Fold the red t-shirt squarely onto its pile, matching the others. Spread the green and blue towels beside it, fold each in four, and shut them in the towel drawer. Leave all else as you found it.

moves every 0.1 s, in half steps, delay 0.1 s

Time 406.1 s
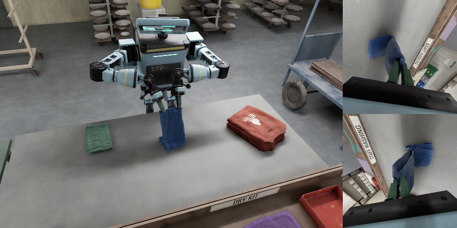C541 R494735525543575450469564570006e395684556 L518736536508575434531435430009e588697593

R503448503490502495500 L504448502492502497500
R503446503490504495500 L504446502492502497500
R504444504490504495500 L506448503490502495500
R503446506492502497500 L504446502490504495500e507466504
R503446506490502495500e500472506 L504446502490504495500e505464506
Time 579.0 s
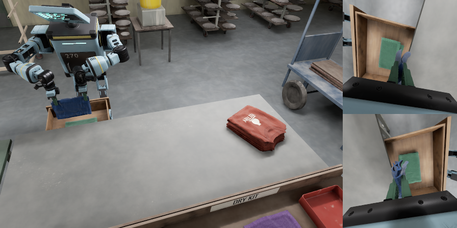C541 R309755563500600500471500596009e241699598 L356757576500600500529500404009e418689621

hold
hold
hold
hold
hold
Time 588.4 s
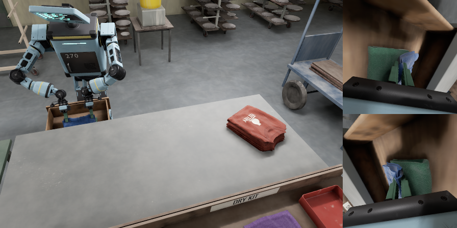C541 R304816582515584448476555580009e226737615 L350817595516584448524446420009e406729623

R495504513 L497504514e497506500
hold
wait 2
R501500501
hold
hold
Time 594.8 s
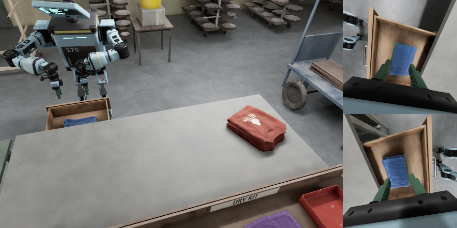C541 R300764596504599487471514595051e224706626 L347766610504599487529486405050e415696646

R497504506500500500497
R495508513500500500493
R491514525
R485520536499500499495
R482528545
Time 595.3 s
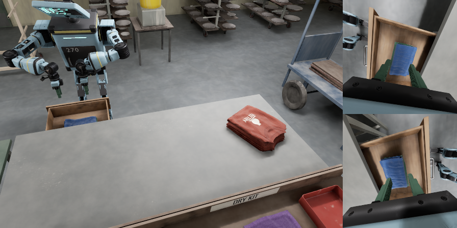C541 R297768603504599486472515595039e221707628 L347766610504599487529486405050e415696646

R480532549497500500494
R480534552
R480536552499500499494
R480536549
R479538550500500500494
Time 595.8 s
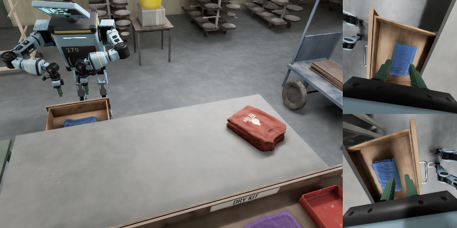C541 R292777615505599484472517595027e214713632 L347766610504599487529486405050e415696646

R480538549497500500500e480516516
R480540549496500498494e480516516
R479538547496500498500
R479538547493500498494
R480536546492500497500
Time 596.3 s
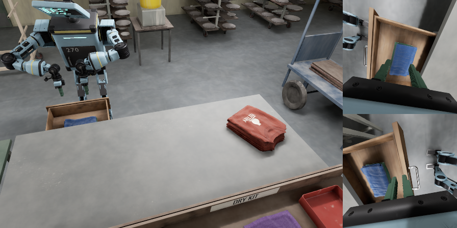C541 R286789630506597479472522593007e208719637 L346766610504599487529486405050e415696646

R479540545492500497493
R483546538490500498500
R488552531489500497500
R492558518487500495500
R497562508487500495500
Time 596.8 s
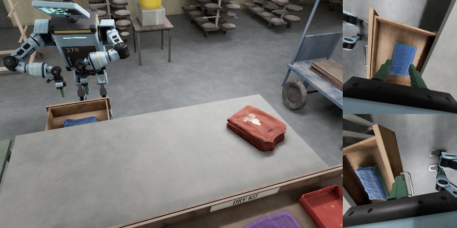C541 R283801637509595470473532591000e204729644 L347766610504599487529486405050e415696646

R498564504489498497500
R500562500487498495500e508532514
R505552487487500495500
R508540479490500498500
R506524478493500498500
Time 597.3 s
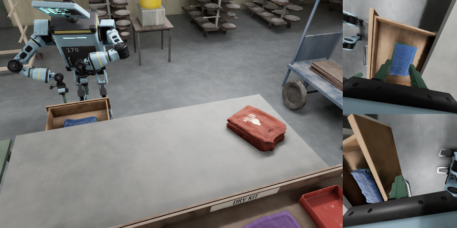C541 R284817635512590459474543587000e207737647 L346766610504599487529486405050e415696646

R505514485
R503506492499500499500
hold
hold
R500500497
R502500493
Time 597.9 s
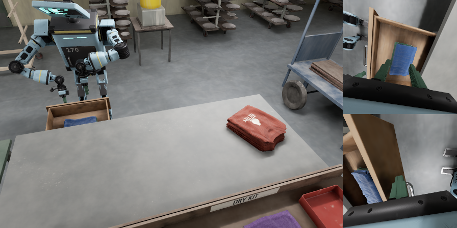C541 R284818633513590458474544586000e207738647 L347766610504599487529486405050e415696646

R505500487497500500500
R506500483496500498500
R508500476496500498500
R508500468493500498500
R510502464493500498500
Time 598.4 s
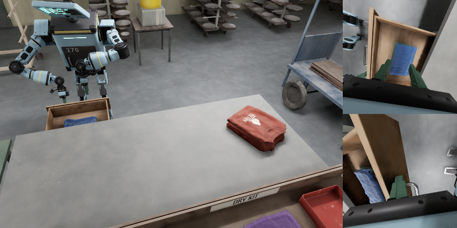C541 R285818629514588455475547585000e208738647 L346766611504599487529486405050e415696646

R513502449492500497500
R514502445490500498500
R514502445489500497500e517496486
R516502447489500497500
R514502448492500497500
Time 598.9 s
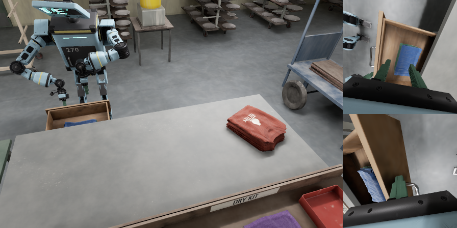C541 R289818618515585449476553581000e212737644 L346766611504599486529486405050e415696646

R514502448493500498500
R514504448493500498500
R514504448492500497500
R513504449
R513504449493498498500
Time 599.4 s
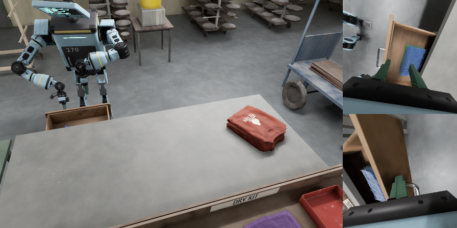C541 R292818607516582445477557579000e215738642 L346766611504599486529486405050e415696646

R514504448493498498500
R513504449493500498500
R513504449494500497500
R513504449494500497500
R512506448493500498500e522498488
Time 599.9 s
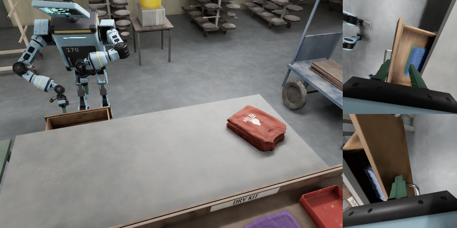C541 R295818597518579441478562576000e219738640 L346766611504599486529486405050e415696646

R512506448493500498500
R511506451494500500500
R511506451494500500500
R510506449494500497500
R510504449496500498500
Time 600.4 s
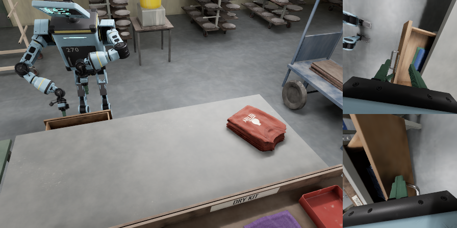C541 R298818586519575437478566572000e224738638 L346766611504599486529486405050e415696646

R510504449496500498500
R510504449
R510506449497502500500
R509506451497502500500
R509506451497500500500
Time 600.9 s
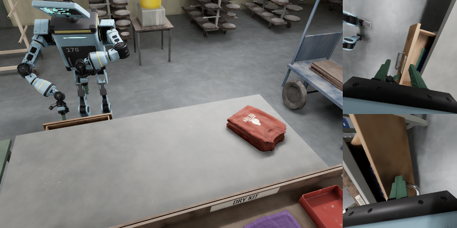C541 R301818575520574435479568571000e230738636 L347766611504599486529486405050e415696646

R509506451497500500500e532496487
R509506451
R509506451497500500500
R507506452
R507506452497502500500
